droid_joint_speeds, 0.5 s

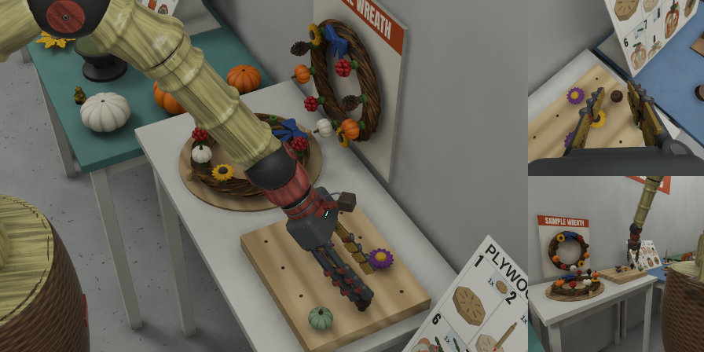R joints 4 13 49 86 85 -15 116, 694 -114 86, 50 -29 -81, -50 -87 0, 48. Torso joints 261. Base. Camera 399 -929 1151, 12 71 -69, 98 -19 -3

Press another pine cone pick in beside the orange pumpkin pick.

[0.00, 0.00, 0.15, -0.12, -0.11, 0.00, 0.11, 0.64, 0.000, 0.000, 0.000, 0.000]
